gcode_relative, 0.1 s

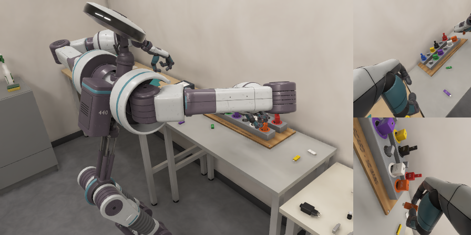R 712 -231 129, 13 -69 -71, 99 16 2, 4, tips 24 39 133, 27 72 136, 9 55 79. L 532 396 327, 0 1 -100, -97 26 0, 15, tips 24 -33 133, 26 -82 135, 9 -55 92. Base. Camera -432 -1093 1008, 49 72 -50, 79 -61 -9

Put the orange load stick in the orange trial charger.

T1 G91 G1 X10.8 Y6.7 Z4.6 A-3.4 B-1.2 C5.0 S0.0
T2 G91 G1 X0.0 Y0.0 Z0.0 A0.0 B0.0 C0.0 S15.3
